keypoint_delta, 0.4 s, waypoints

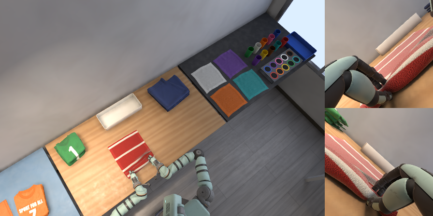R -1 1864 345, -39 86 33, -51 -50 70, 12, tips 14 26 104, 18 50 106, 3 52 106. L -129 1861 239, -21 86 47, 52 50 -69, 14, tips 13 -23 105, 18 -49 107, 3 -51 106. Base. Camera 2662, 5 92 39, 100 -5 0

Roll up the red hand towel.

R500504500494495509500499500t499499500i500491500m501496499 L500504501490490511505504491t500495499i499505497m500509499
